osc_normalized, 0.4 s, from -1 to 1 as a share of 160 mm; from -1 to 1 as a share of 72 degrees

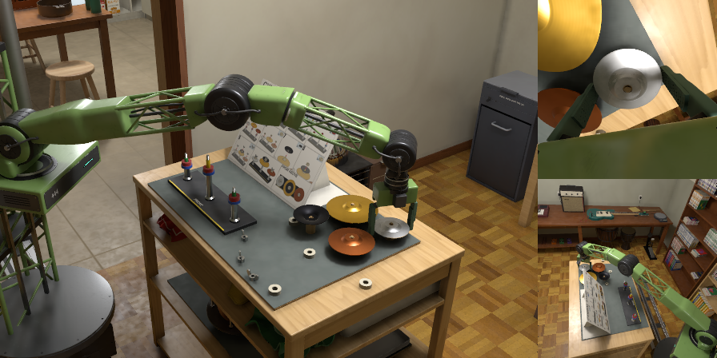R 1181 23 805, 0 0 -100, 89 45 0, 104. Base. Camera 1218 -1476 1805, -22 84 -50, 97 25 0

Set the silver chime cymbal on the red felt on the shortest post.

[0.000, 0.000, 0.000, 0.000, 0.000, 0.000, -0.75, 0.000, 0.000, 0.000]
